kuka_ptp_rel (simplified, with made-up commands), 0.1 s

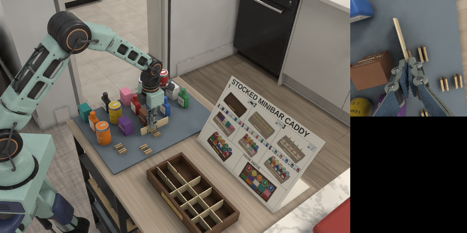R joints -38 41 5 94 -4 45 7, 427 355 938, 0 0 -100, 61 -79 0, 2. Torso joints 418. Base. Camera 541 -671 1909, -1 74 -67, 100 4 2

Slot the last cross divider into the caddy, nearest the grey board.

PTP_REL {A1 0.31, A2 -1.92, A3 0.18, A4 -0.05, A5 0.15, A6 1.96, A7 -0.27}
GRIP(0.0)
